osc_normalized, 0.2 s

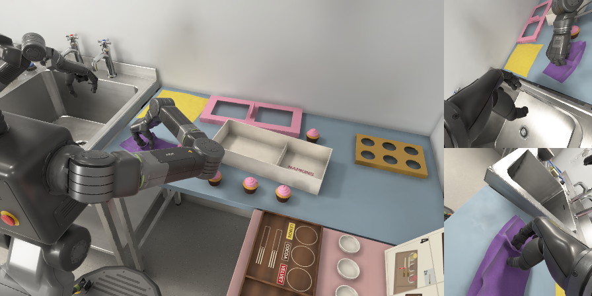R 460 -37 14, 1 0 -100, 6 100 0, 24, tips 16 8 124, 23 49 125, 6 46 125, -10 40 66, -22 39 60. L 464 181 206, 0 0 -100, -82 57 0, 50, tips 15 -14 124, 23 -79 126, 7 -79 125, -10 -40 66, -22 -39 59. Base. Camera -360 -645 857, 71 24 -66, 33 -94 1

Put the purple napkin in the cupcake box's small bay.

[0.000, 0.000, 0.000, 0.000, 0.000, 0.000, 0.72, 0.002, 0.076, -0.001, 0.000, 0.000, 0.000, -0.001, -0.012, -0.006, 0.000, 0.000, 0.000, 0.000, 0.000, 0.000, 0.000, 0.000, 0.000, 0.000, 0.000, 0.000, -0.04, 0.000, 0.000, 0.000, 0.000, 0.000, 0.000, 0.000, 0.000, 0.000, 0.000, 0.000, 0.000, 0.000, 0.000, 0.000, 0.000, 0.000, 0.000]
